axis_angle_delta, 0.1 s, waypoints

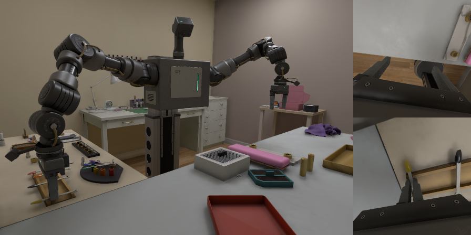R 426 -705 26, 0 0 -100, -100 -7 0, 6. L 433 419 212, 0 0 -100, 0 -100 0, 110. Base. Camera 1108 -757 365, -80 57 -18, 58 82 2

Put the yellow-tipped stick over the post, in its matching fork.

right position: 0.0 0.1 0.7; rotation: -0.69 0.01 -0.73 0.4; gripper: 0.0
base: 0.0 0.0 0.1
